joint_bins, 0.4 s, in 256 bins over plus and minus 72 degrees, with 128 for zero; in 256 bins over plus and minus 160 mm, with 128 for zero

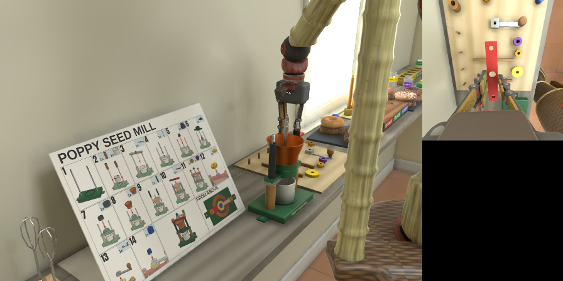R joints -20 21 30 82 0 46 52, 609 211 110, 0 0 -100, -54 -84 0, 25. Torso joints 249. Base. Camera -594 388 564, 93 5 -36, 5 -100 -1

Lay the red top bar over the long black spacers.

124 111 125 138 128 138 133 32 128 128 128 128
